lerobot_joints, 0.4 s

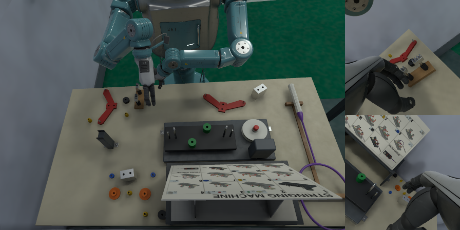R joints 85 18 -43 103 41 -116 51, 556 -110 318, 0 0 -100, 100 0 0, 96, tips 15 -12 123, 21 106 124, 4 106 125. L joints 83 6 -83 96 69 -60 7, 408 -139 128, 0 -1 -100, -13 99 -1, 29, tips 15 -25 124, 24 -69 125, 7 -69 125. Torso joints 247. Base. Camera 1018 24 972, -47 -8 -88, 0 100 -9
{"right_j1.pos": 84.6, "right_j2.pos": 18.3, "right_j3.pos": -43.3, "right_j4.pos": 103.0, "right_j5.pos": 41.5, "right_j6.pos": -115.7, "right_j7.pos": 51.4, "right_grip.pos": 100, "right_thumb_x.pos": 15.0, "right_thumb_y.pos": -12.0, "right_thumb_z.pos": 123.1, "right_index_x.pos": 21.2, "right_index_y.pos": 105.6, "right_index_z.pos": 124.3, "right_middle_x.pos": 4.0, "right_middle_y.pos": 106.3, "right_middle_z.pos": 125.3, "left_j1.pos": 82.8, "left_j2.pos": 6.1, "left_j3.pos": -82.9, "left_j4.pos": 96.4, "left_j5.pos": 69.3, "left_j6.pos": -59.8, "left_j7.pos": 6.5, "left_grip.pos": 31, "left_thumb_x.pos": 15.3, "left_thumb_y.pos": -24.6, "left_thumb_z.pos": 124.2, "left_index_x.pos": 24.0, "left_index_y.pos": -69.3, "left_index_z.pos": 125.5, "left_middle_x.pos": 6.5, "left_middle_y.pos": -68.9, "left_middle_z.pos": 125.2, "t1.pos": 247.2, "forward.pos": 0.0, "left.pos": 0.0, "turn_left.pos": 0.0}

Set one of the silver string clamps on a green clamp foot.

{"right_j1.pos": 84.5, "right_j2.pos": 18.3, "right_j3.pos": -43.3, "right_j4.pos": 103.0, "right_j5.pos": 41.5, "right_j6.pos": -115.6, "right_j7.pos": 51.4, "right_grip.pos": 100, "right_thumb_x.pos": 15.0, "right_thumb_y.pos": -12.0, "right_thumb_z.pos": 123.1, "right_index_x.pos": 21.2, "right_index_y.pos": 105.6, "right_index_z.pos": 124.3, "right_middle_x.pos": 4.0, "right_middle_y.pos": 106.3, "right_middle_z.pos": 125.3, "left_j1.pos": 86.2, "left_j2.pos": -9.4, "left_j3.pos": -87.8, "left_j4.pos": 84.2, "left_j5.pos": 72.1, "left_j6.pos": -55.8, "left_j7.pos": 5.7, "left_grip.pos": 30, "left_thumb_x.pos": 15.4, "left_thumb_y.pos": -24.5, "left_thumb_z.pos": 124.2, "left_index_x.pos": 23.9, "left_index_y.pos": -69.4, "left_index_z.pos": 125.5, "left_middle_x.pos": 6.5, "left_middle_y.pos": -69.0, "left_middle_z.pos": 125.2, "t1.pos": 247.3, "forward.pos": 0.0, "left.pos": 0.0, "turn_left.pos": 0.0}
